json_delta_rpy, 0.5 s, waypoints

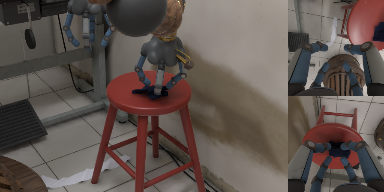R 706 -42 501, 7 25 -97, -76 64 11, 49, tips 0 -34 179, 33 0 179, 0 35 178, -34 0 178. L 599 212 583, 0 0 -100, 81 -58 0, 73, tips 0 46 179, 46 0 179, 0 -46 179, -46 0 179. Camera -5 -967 1078, 51 72 -47, 82 -57 1

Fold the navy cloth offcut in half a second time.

{"right": {"position": {"x": -0.3, "y": -1.4, "z": -21.1}, "rotation": {"roll": 2.1, "pitch": -0.5, "yaw": -0.5}, "grip": 0.22, "thumb": {"thumb_x": 0.0, "thumb_y": 3.7, "thumb_z": -0.7}, "index": {"index_x": -3.7, "index_y": 0.0, "index_z": 0.0}, "middle": {"middle_x": 0.0, "middle_y": -3.5, "middle_z": 0.1}, "ring": {"ring_x": 3.7, "ring_y": 0.0, "ring_z": 0.0}}, "left": {"position": {"x": 0.1, "y": 0.4, "z": -0.3}, "thumb": {"thumb_x": 0.0, "thumb_y": -0.1, "thumb_z": -0.1}, "index": {"index_x": 0.4, "index_y": 0.0, "index_z": -0.1}, "middle": {"middle_x": 0.0, "middle_y": -0.5, "middle_z": 0.0}, "ring": {"ring_x": -0.3, "ring_y": 0.0, "ring_z": 0.1}}}
